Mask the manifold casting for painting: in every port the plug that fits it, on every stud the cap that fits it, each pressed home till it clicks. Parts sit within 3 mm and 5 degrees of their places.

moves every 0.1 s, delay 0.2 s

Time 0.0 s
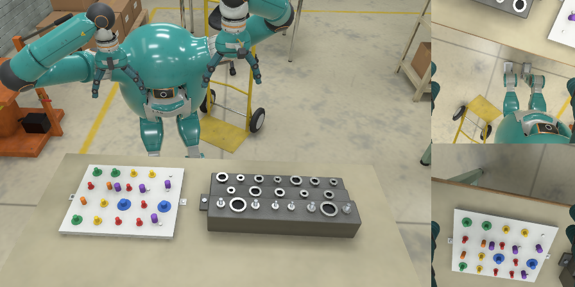C543 R424641464500600500598500520126t500425646i512574647m488574647e360620451 L510618443499600500402499482126t500575645i512426647m488426647e548596497

hold
R500498500 L500498500
R500493500e498490504 L500492501e499493501
R500486501e497482505 L500485502e499485503
R500479502499500500500e498478505 L499479502499500500500e498479504
R500475501499500500500e500478504 L500475501e496478502
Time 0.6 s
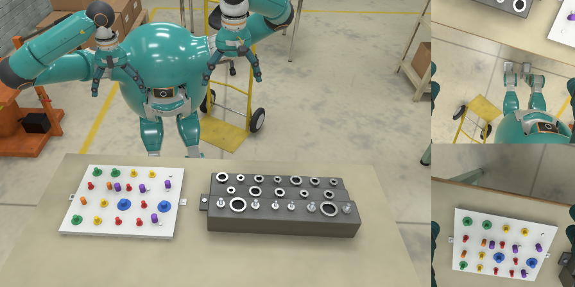C543 R424638464500600500598500520126t500425646i512574647m488574647e359615452 L510614444499600499402499482126t500575645i512426647m488426647e548593497

R500474500e501477504 L500473500e495477502
R500476500e499477505 L500475500e496477503
R500477501e499477505 L500477501499500500500e497478503
R500478501499500500500e499479505 L499478502e497478504
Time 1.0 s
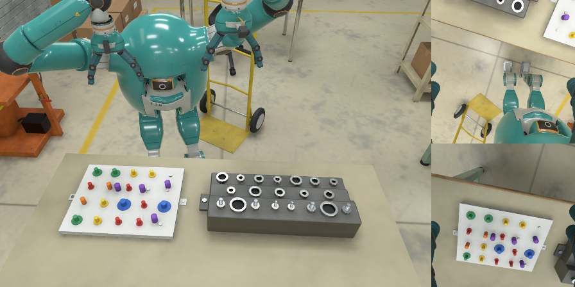C543 R424627464500600499598500520126t500425646i512574647m488574647e360605454 L510603444499600499402499482126t500575645i512426647m488426647e546583499

R500480501e498480505 L500480501e497480503
R500480501e498480505 L500480500e497480503
R500480500e498480506 L500480500e497479503
R500478500e498478507 L500478501e496478504
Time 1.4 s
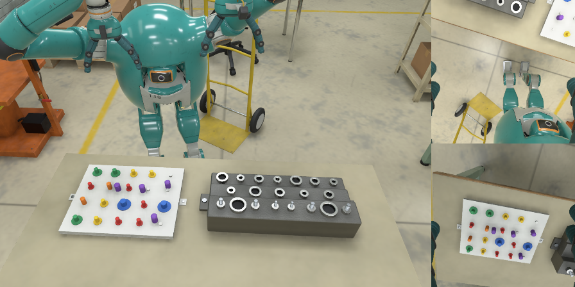C543 R424617465500600498598501520126t500425646i512574647m488574647e359596457 L510593445499600498402499482126t500575645i512426647m488426647e544573500

R500479501e498479508 L500479501e495478504
R500480501e497480509 L500480501e494479504
R500481499e497480510 L500481499e493480505
R500484498e497481512 L500485498e491481505
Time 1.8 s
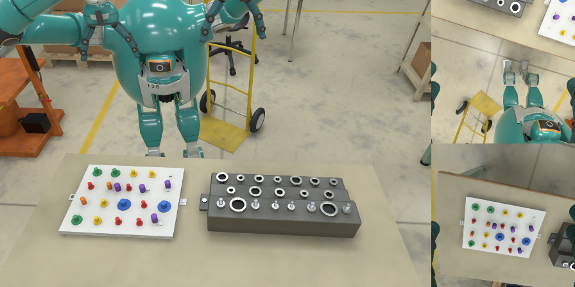C543 R424608465500600498598501520126t500425646i512574647m488574647e359586460 L510584445499600498402499482126t500575645i512426647m488426647e542564502

R500491497501500500500e496486512 L501494497501500500500e492486504
R501499497502500500500e498495506 L502502495502500500500e494495500
R501502497 L501503495
L501506497
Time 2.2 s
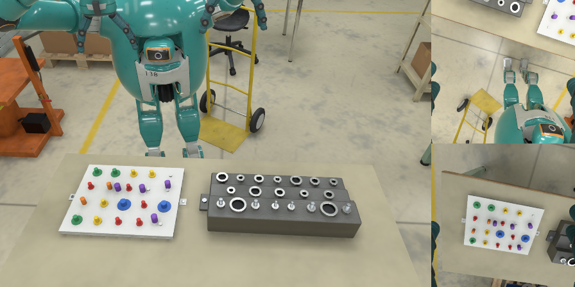C543 R424603464500600499598500520126t500425646i512574647m488574647e358580465 L510579444499600499402499482126t500575645i512426647m488426647e539557504

R500497500
hold
hold
B504500495
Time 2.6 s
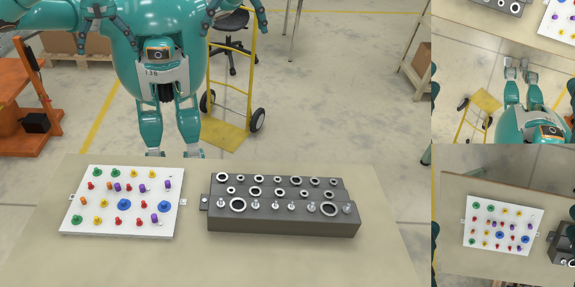C543 R424604463500600500598500520126t500425646i512574647m488574647e358581464 L510581443499600500402499482126t500575645i512426647m488426647e539558503

B513500482
B524500466
B534500452
B542499441
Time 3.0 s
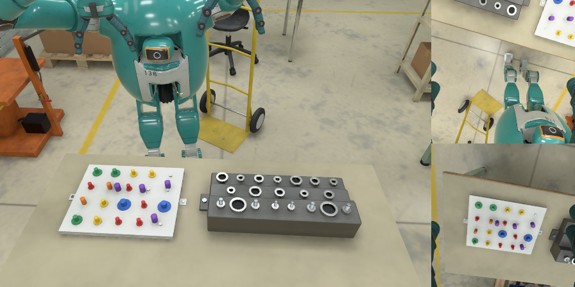C543 R421604460500600499599500514126t500425646i512574647m488574647e354581464 L505581436499600499401499487126t500575645i512426647m488426647e537558493

L500500498 B547499434
B549499431
B547498433
B544498438
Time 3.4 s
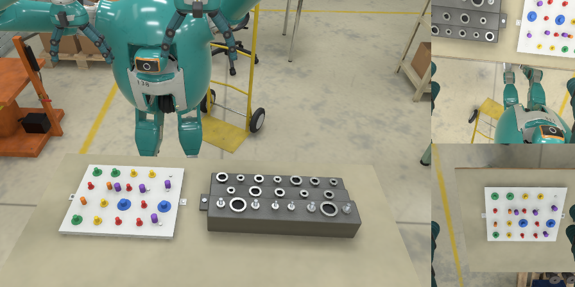C543 R406604446500600500600500495126t500425646i512574647m488574647e341581463 L484581405499600500400499506126t500575645i512426647m488426647e526558456

B536499449
B528500460
B517500475
B506500490
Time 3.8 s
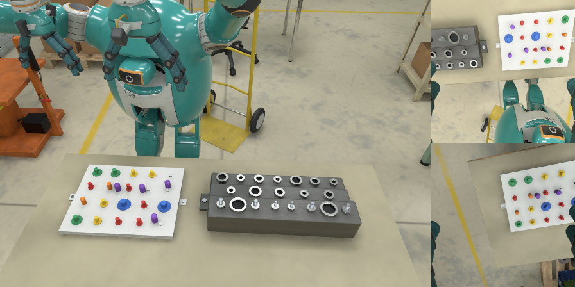C543 R390604437500600500598500479126t500425646i512574647m488574647e330581465 L461581384500600500403499522126t500575645i512426647m488426647e511558428

hold
hold
hold
hold
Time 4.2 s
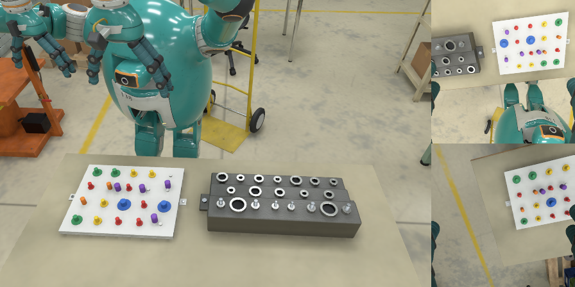C543 R389604438500600500597500477126t500425646i512574647m488574647e328581465 L459581384499600500403499524126t500575645i512426647m488426647e509558426

hold
hold
hold
hold
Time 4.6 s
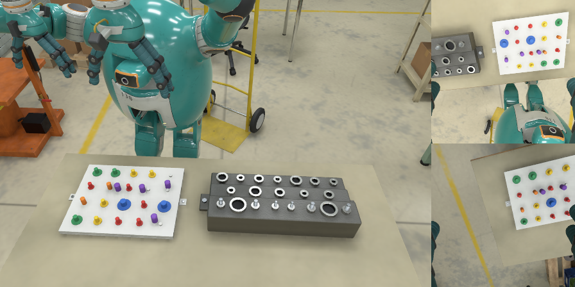C543 R389604437500600500597500477126t500425646i512574647m488574647e328581465 L458581383499600500403499524126t500575645i512426647m488426647e509558425

hold
R487513503e487498517 Lt500495500i500505500m500505500
R474525506e474497535 Lt500488500i500512500m500512500
R468529509e473496542 Lt500488500i500512500m500512500
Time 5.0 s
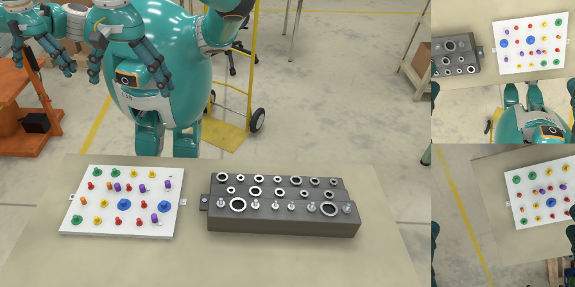C543 R387606437499600500597500477126t500425646i512574647m488574647e326580468 L459581383499600500403499524126t500574646i512428647m488428647e509558425

R469529509e476504537 Lt500490500i500511500m500511500
R470528507e478512532 Lt500493500i500511500m500511500
R470529506e481514530 Lt500495500i500511500m500511500
R470529507e484511531 Lt500495500i500511500m500511500
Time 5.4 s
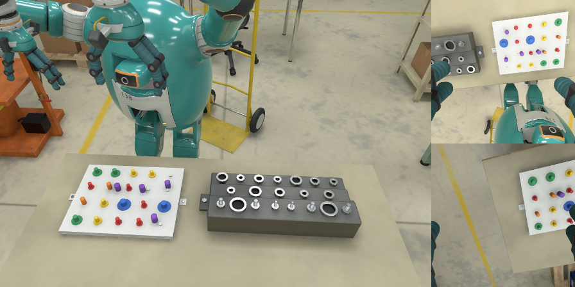C543 R373619441500600500597500477126t500425646i512574647m488574647e315582484 L458581383499600500403499524099t500560646i512443647m488443647e509558425

R469529508 Lt500494500i500511500m500511500
R470529508 Lt500492500i500511500m500511500
R472526507 Lt500491500i500511500m500511500
R483516504 Lt500491500i500512500m500512500
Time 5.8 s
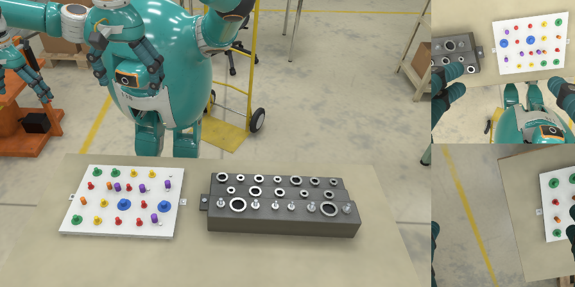C543 R359632444500600500597500477126t500425646i512574647m488574647e309587498 L458581383499600500403499524079t500552646i512457647m488457647e509558425

Lt500491500i500512500m500512500
Lt500492500i500512500m500512500
Lt500490500i500513500m500513500
Lt500489500i500506500m500506500
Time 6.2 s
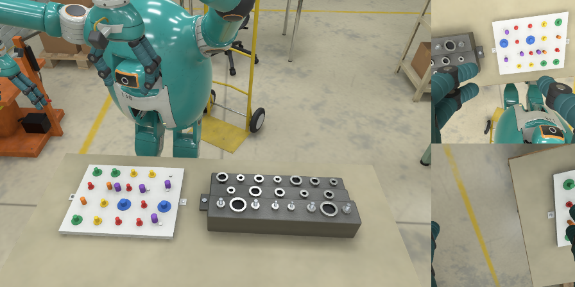C543 R355636445500600500597500477126t500425646i512574647m488574647e308588503 L458581383499600500403499524054t500541646i512471647m488471647e509558425

Lt500488499i500506499m500506499
Lt500487499
R500500500 Lt500496499i500505499m500505499
L500501500t500487496i500512497m500512497
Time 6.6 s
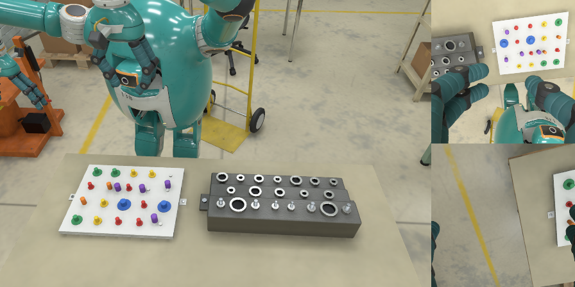C543 R355636445500600500597500477126t500425646i512574647m488574647e308588503 L458581383499600500403499524031t500527646i512479646m488479646e509558425

L498504499500498500500t500497500i500500501m500500501
L495509497499494499500t500489497i500506498m500506498
L491515496499491499500t500501502i500495501m500495501
L487521495499489499500i500496501m500496501
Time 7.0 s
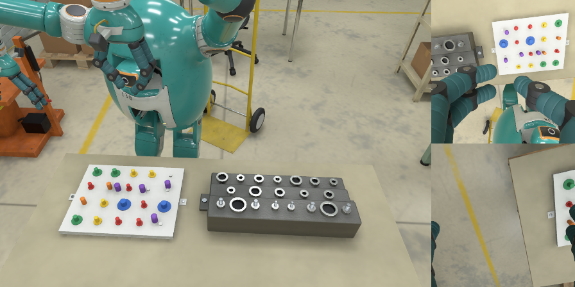C543 R355636445500600500597500477126t500425646i512574647m488574647e308588503 L457583383500600499402500520017t500519644i512485646m488485646e509559425

L484527495498485498500
L483532495498482498500
L481538496498481499500
L480543498497479499500
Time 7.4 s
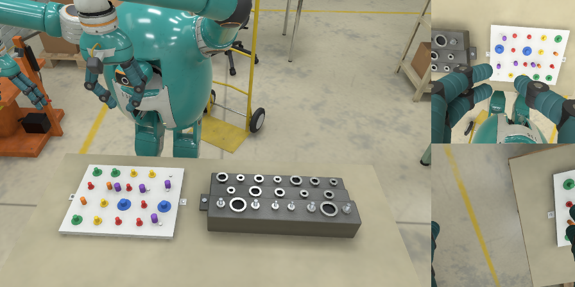C543 R355636445500600500597500477126t500425646i512574647m488574647e308588503 L451594380503600498400503498022t500520645i512481647m488481647e506562422

L480547500497478500500
L480549503498477501500
L481551506499476501500e495512493
L482552509499476501500e492511493
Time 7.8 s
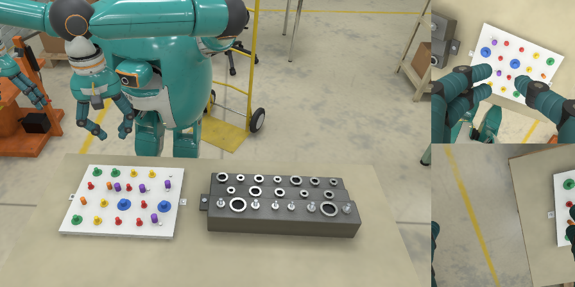C543 R355636445500600500597500477126t500425646i512574647m488574647e308588503 L442615380505600496406503465022t500520645i512481647m488481647e504568418

L483551513500477501500
L486549516501478502500
R500500500 L488546517501480502500
L490542518501481502500
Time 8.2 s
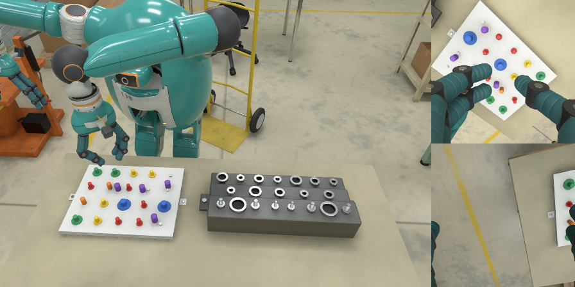C543 R355636445500600500597500477126t500425646i512574647m488574647e308588503 L435637386505600498424502435022t500520645i512481647m488481647e501573415

L492537519502483501500
L494532518503485501500
L496525515502488501500
L498519512502491501500
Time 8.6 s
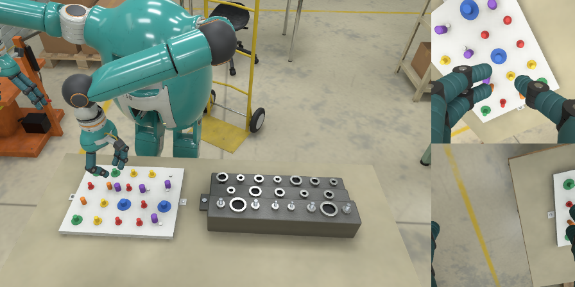C543 R355636445500600500597500477126t500425646i512574647m488574647e308588503 L431654394503600502443503418022t500520645i512481647m488481647e499579413

L498512509501494501500
L499507505
L500502501501499500500
L500500500
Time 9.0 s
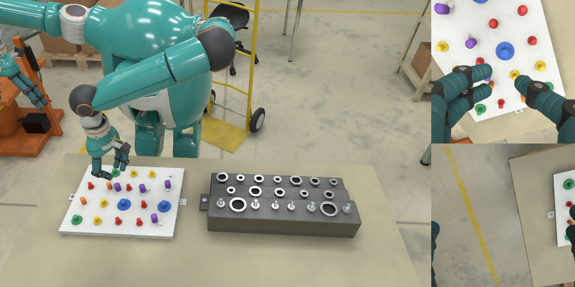C543 R355636445500600500597500477126t500425646i512574647m488574647e308588503 L430660398502600503452504413022t500520645i512481647m488481647e499581412

L500499500500500500500
hold
L500504500
L500516500
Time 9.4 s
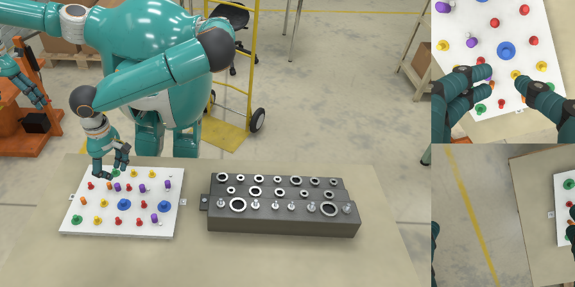C543 R355636445500600500597500477126t500425646i512574647m488574647e308588503 L430660398502600504452504412022t500520645i512481647m488481647e499581412

L500527500e495510497
L500530500
L500529500
L500530501
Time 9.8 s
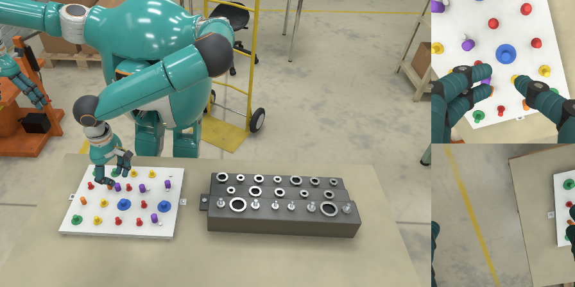C543 R355636445500600500597500477126t500425646i512574647m488574647e308588503 L430669398502600504452505412022t500520645i512481647m488481647e497585411

L500525500
L500513500
L500503500
L500500500499501500500
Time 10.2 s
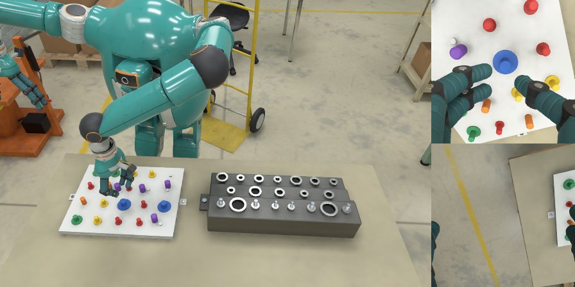C543 R355636445500600500597500477126t500425646i512574647m488574647e308588503 L430679398502600504452505412022t500520645i512481647m488481647e496590409

hold
L500500500500500500500
L499504500
L495515501
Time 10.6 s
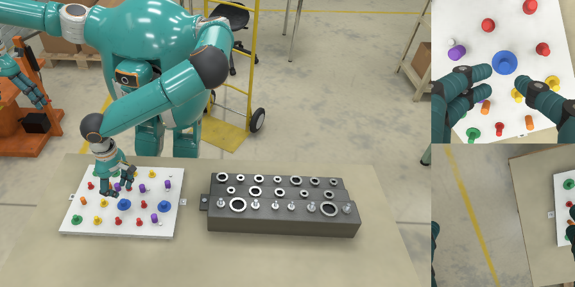C543 R355636445500600500597500477126t500425646i512574647m488574647e308588503 L430680398502600503452504413022t500520645i512481647m488481647e496590409

L493524501
L496523500
L498519500
L500517500
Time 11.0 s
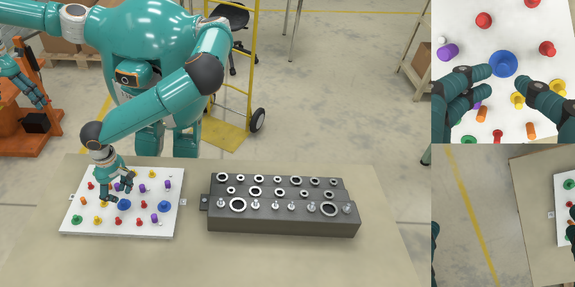C543 R355636445500600500597500477126t500425646i512574647m488574647e308588503 L428688398502600504452504413022t500520645i512481647m488481647e492596409

L500515501t500495500i500505500m500505500
L500512500
L500508500t500495500i500505500m500505500
Lt500495500i500505500m500505500
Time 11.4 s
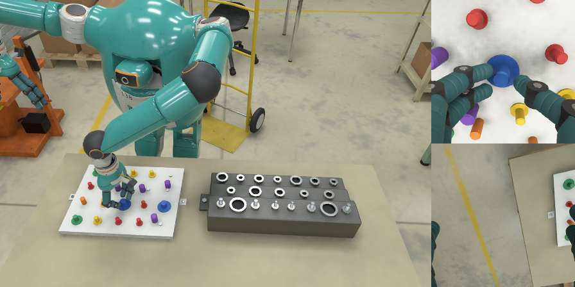C543 R355636445500600500597500477126t500425646i512574647m488574647e308588503 L428694398502600504452504412016t500517646i512484647m488484647e491600408

Lt500495500i500505500m500505500
Lt500499500i500501500m500501500
Lt500494497i500504498m500504498
L500500500t500487494i500509496m500509496
L500496500t500482491i500513494m500513494
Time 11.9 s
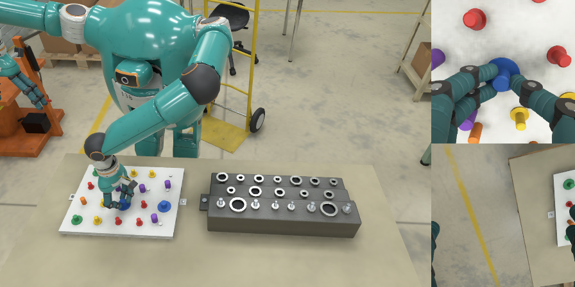C543 R355636445500600500597500477126t500425646i512574647m488574647e308588503 L428695398502600504452504412010t500514646i512487647m488487647e491600408

L501491500t500484492
L501484500t500484493i500513495m500513495
L508478499
L522473496
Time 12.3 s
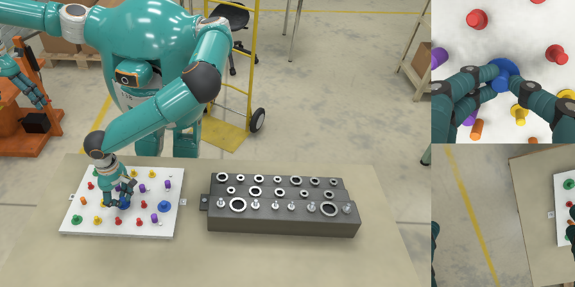C543 R355636445500600500597500477126t500425646i512574647m488574647e308588503 L428691398502600504452504412007t500512645i512488646m488488646e492598408

L536473495e536477504
L545478494e542479506
L549483494
L550484493
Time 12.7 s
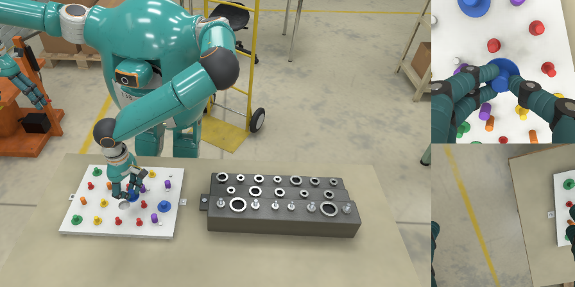C543 R355636445500600500597500477126t500425646i512574647m488574647e308588503 L442681396502600503452504412007t500512645i512488646m488488646e506589410

L550484493
L550485493
L550485493
L550485493e539492522
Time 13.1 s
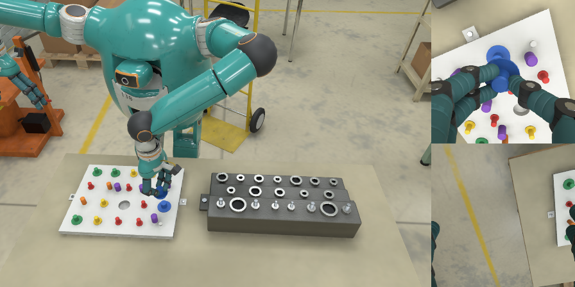C543 R355636445500600500597500477126t500425646i512574647m488574647e308588503 L464674393502600503452503412007t500512645i512488646m488488646e527585416

L550485494e535493523
L549485494e534496524
L550487494e533499525
L550488493e530500525
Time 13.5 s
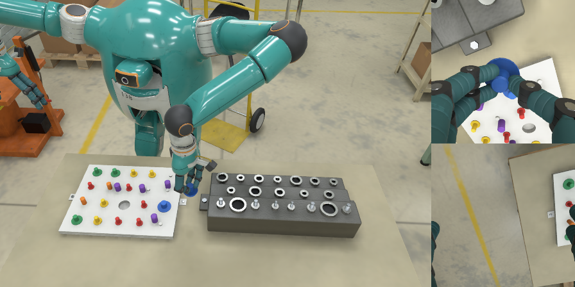C543 R355636445500600500597500477126t500425646i512574647m488574647e308588503 L486667390502600503452504413007t500512645i512488646m488488646e544582426

L549489493
L542493495
L529494496
L514497498
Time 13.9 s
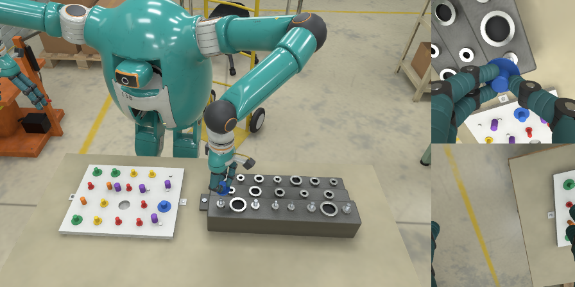C543 R355636445500600500597500477126t500425646i512574647m488574647e308588503 L507662387501600503452503413007t500512645i512488646m488488646e556583437

hold
L500500500m500514494
hold
L501503499
L503511497
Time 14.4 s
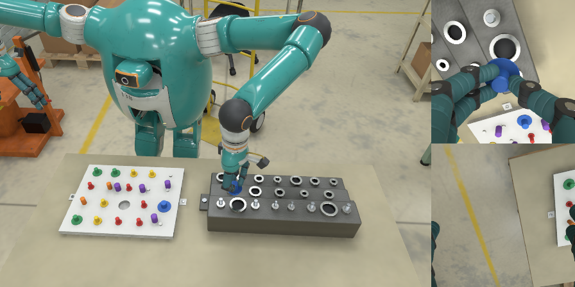C543 R355636445500600500597500477126t500425646i512574647m488574647e308588503 L511662386502600503452504413007t500512645i512488646m488488646e557583438

L506518496
L507521496
L506519496
L503516498
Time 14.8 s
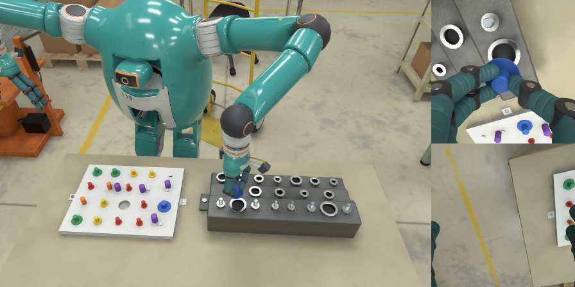C543 R355636445500600500597500477126t500425646i512574647m488574647e308588503 L512667385502600503452504413007t500512645i512488646m488488646e557585437

L501512500
L500509500
L500509500
L500509500
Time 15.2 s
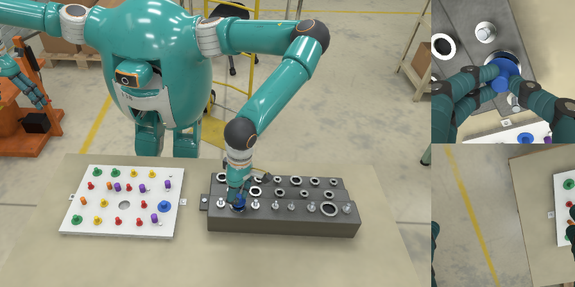C543 R355636445500600500597500477126t500425646i512574647m488574647e308588503 L514674384502600503452504412007t500512645i512488646m488488646e557587435

L500508500
L500507500
L500509501e497499497
hold
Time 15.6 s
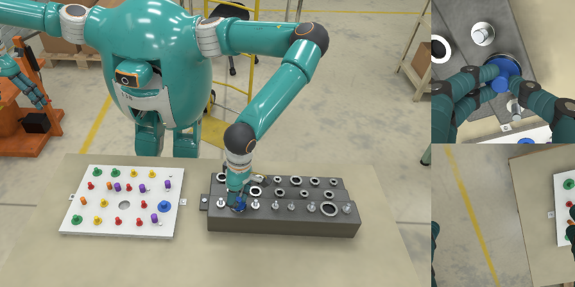C543 R355636445500600500597500477126t500425646i512574647m488574647e308588503 L513677384502600503452503412007t500512645i512488646m488488646e556588435

hold
L501507501501500500500
hold
L500506501
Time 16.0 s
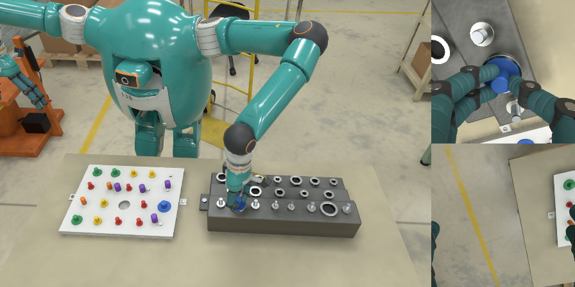C543 R355636445500600500597500477126t500425646i512574647m488574647e308588503 L513677384502600503452503412007t500512645i512488646m488488646e556587434

L500501500
L500498500
L500498500
hold
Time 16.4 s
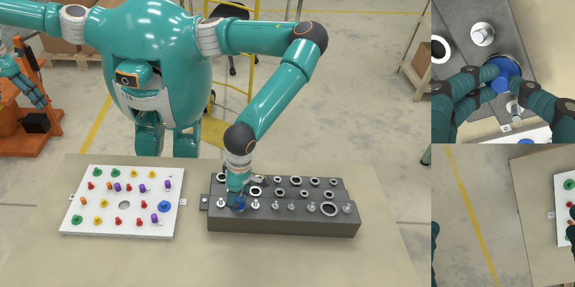C543 R355636445500600500597500477126t500425646i512574647m488574647e308588503 L513677384502600504452504412007t500512645i512488646m488488646e556587434

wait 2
L500500500t500490496i500508497m500508497
Lt500498500i500501500m500501500
L500499500t500501500i500499500m500499500
L500497500t500502500i500498500m500498500
L500491500t500503499i500497499m500497499
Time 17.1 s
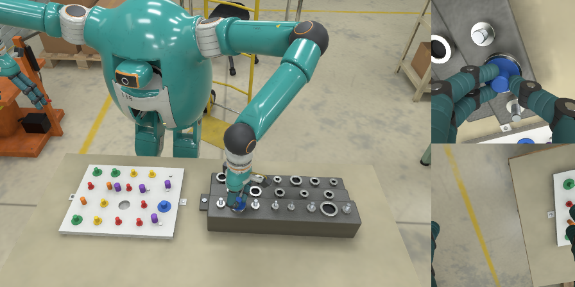C543 R355636445500600500597500477126t500425646i512574647m488574647e308588503 L514676384502600503452504412009t500513646i512487647m488487647e556587435

L497484500t500499499i500501499m500501499
L486483500t500504500i500496500m500496500
L472487500t500505500
L458494499i500496500
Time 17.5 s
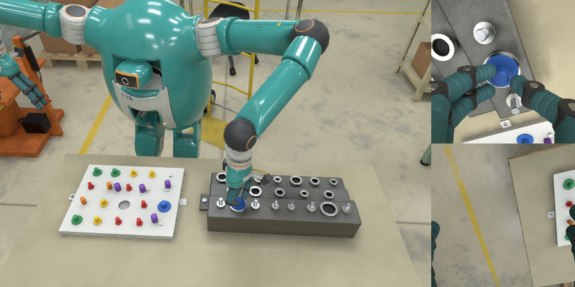C543 R355636445500600500597500477126t500425646i512574647m488574647e308588503 L512671384502600503452503412013t500515645i512485646m488485646e556585435

L449500499
L447507499e465498473
L447513499i500499500
L448517500
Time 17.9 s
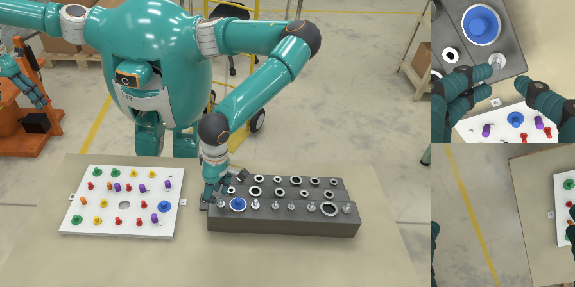C543 R355636445500600500597500477126t500425646i512574647m488574647e308588503 L493669384502600503452504413022t500520645i512481646m488481647e544584425

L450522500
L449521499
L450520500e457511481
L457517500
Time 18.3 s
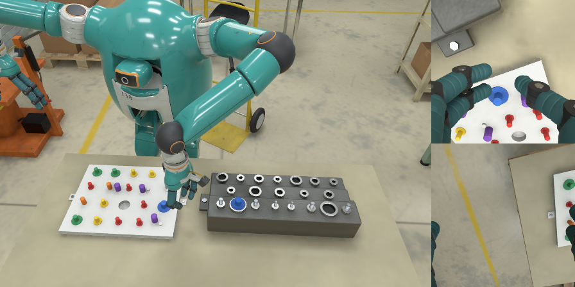C543 R355636445500600500597500477126t500425646i512574647m488574647e308588503 L471677384503600504452505412022t500520645i512481646m488481647e526589414

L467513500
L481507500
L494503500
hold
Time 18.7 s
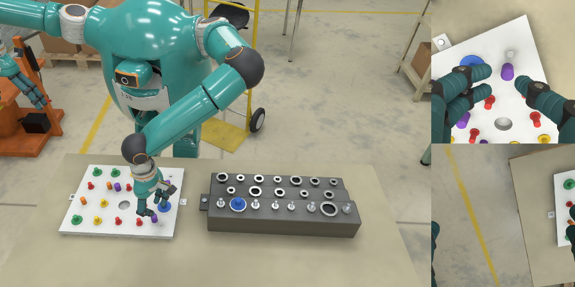C543 R355636445500600500597500477126t500425646i512574647m488574647e308588503 L454684384503600504452505413022t500520645i512481646m488481647e513593410

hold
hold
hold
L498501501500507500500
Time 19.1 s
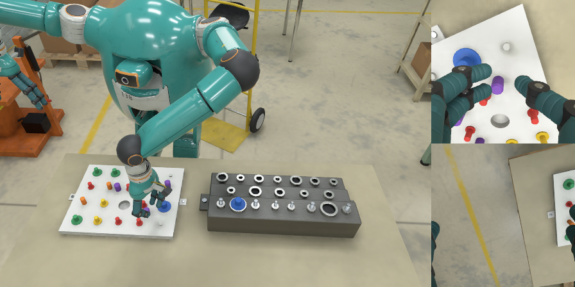C543 R355636445500600500597500477126t500425646i512574647m488574647e308588503 L453684384502600504452504412022t500520645i512481646m488481647e513593410

L496501503500515500500
L495501505500517500500
L495501505500517500500
L494501504500518500500
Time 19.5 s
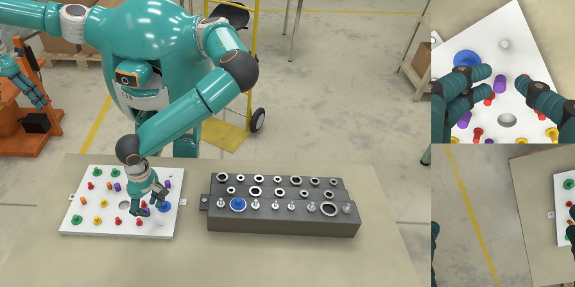C543 R355636445500600500597500477126t500425646i512574647m488574647e308588503 L452685385503600503438504422022t500520645i512481646m488481647e512593410

L494501504500518500500
L495501504500517500500
L495501504500516500500
L495501504500517500500
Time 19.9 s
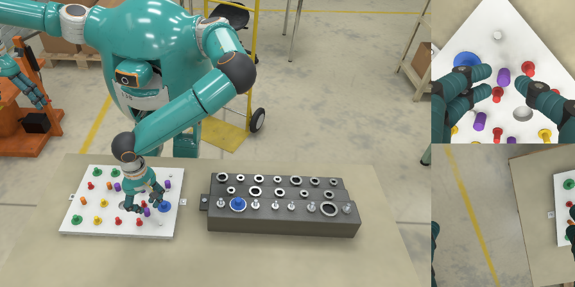C543 R355636445500600500597500477126t500425646i512574647m488574647e308588503 L450685387503600502419504441022t500520645i512481646m488481647e511594409

L495501505500517500500
L495501505500517500500
L495502504500516500500e495499499
L497508502500510500500
